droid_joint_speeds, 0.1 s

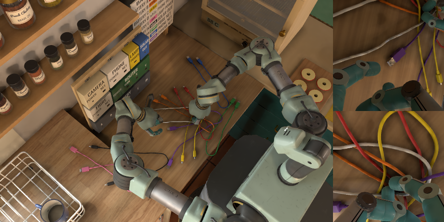R joints 82 39 -99 122 -140 95 46, 432 -152 18, 14 2 -99, -97 -18 -14, 15, tips 0 28 100, 8 5 146, -8 4 146. L joints 89 13 -110 65 -69 82 -116, 510 -14 50, -37 -43 -82, -53 -63 57, 31, tips 0 -28 102, 18 -11 146, -19 -11 146. Torso joints 385. Base. Camera 148 435 1333, 27 -36 -89, -77 -64 2

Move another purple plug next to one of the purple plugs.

[0.00, 0.00, 0.00, 0.00, 0.00, 0.00, 0.00, 0.89, 0.000, 0.000, 0.000, 0.000, 0.000, 0.000, 0.000, 0.000, 0.000, 0.13, -0.03, -0.11, 0.43, -0.21, -0.41, 0.60, 0.78, 0.000, 0.000, 0.000, 0.000, 0.000, 0.000, 0.000, 0.000, 0.000, 0.000, 0.000, 0.000, 0.00]
